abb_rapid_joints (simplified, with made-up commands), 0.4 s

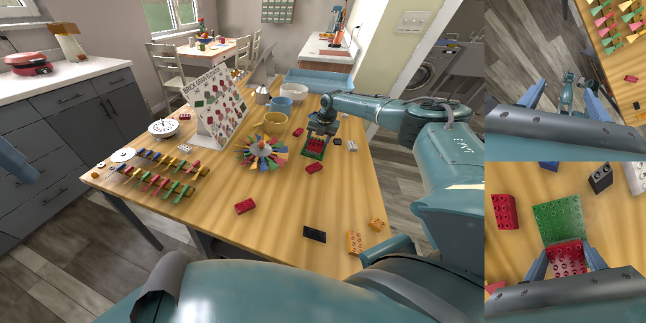R joints 86 55 -103 50 92 -69 45, 554 -548 845, 11 -13 -99, -76 -65 1, 63. L joints 141 57 -113 116 122 -98 61, 356 247 1121, 1 2 -100, 10 -100 -2, 73. Torso joints 364. Base. Head -20 44. Camera 107 -28 1296, 68 -25 -69, -34 -94 0
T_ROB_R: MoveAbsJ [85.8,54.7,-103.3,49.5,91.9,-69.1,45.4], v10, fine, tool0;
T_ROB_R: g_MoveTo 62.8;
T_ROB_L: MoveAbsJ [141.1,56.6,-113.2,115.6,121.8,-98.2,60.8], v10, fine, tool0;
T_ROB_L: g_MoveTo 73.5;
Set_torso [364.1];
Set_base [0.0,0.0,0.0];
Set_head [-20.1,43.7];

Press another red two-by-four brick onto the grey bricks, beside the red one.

T_ROB_R: MoveAbsJ [84.6,54.0,-103.0,48.4,92.1,-68.3,45.0], v20, fine, tool0;
T_ROB_R: g_MoveTo 52.8;
T_ROB_L: MoveAbsJ [141.0,56.4,-113.2,115.4,121.8,-98.1,60.8], v10, fine, tool0;
Set_base [-0.1,0.1,0.0];
Set_head [-19.9,43.7];
